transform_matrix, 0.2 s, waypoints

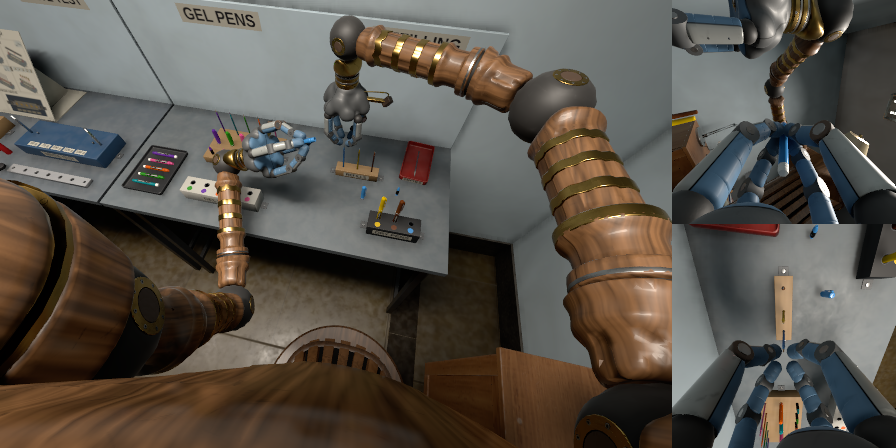R 732 127 165, 0 -1 -100, -70 71 -1, 18, tips 0 -18 179, 19 0 179, 0 19 179, -19 0 179. L 560 205 292, -2 -87 50, 66 36 66, 7, tips 0 12 179, 13 0 179, 0 -14 179, -13 0 179. Camera 101 18 771, 47 10 -88, 22 -98 0
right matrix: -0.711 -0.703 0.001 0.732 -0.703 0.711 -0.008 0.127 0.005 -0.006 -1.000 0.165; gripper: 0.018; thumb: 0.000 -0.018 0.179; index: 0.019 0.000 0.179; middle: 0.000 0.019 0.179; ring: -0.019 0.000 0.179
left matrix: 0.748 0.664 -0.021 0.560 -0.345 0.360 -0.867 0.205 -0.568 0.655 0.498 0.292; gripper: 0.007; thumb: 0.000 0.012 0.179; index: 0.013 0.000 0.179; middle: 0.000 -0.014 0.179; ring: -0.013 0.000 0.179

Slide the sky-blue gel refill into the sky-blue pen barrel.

right matrix: -0.712 -0.702 -0.001 0.732 -0.702 0.712 -0.003 0.128 0.003 -0.001 -1.000 0.160; thumb: 0.000 -0.019 0.179; index: 0.020 0.000 0.180; ring: -0.019 0.001 0.179
left matrix: 0.748 0.664 -0.021 0.560 -0.343 0.359 -0.868 0.204 -0.569 0.656 0.496 0.292; gripper: 0.000; thumb: 0.000 0.006 0.175; index: 0.001 0.000 0.173; middle: 0.001 -0.003 0.173; ring: 0.000 0.000 0.171
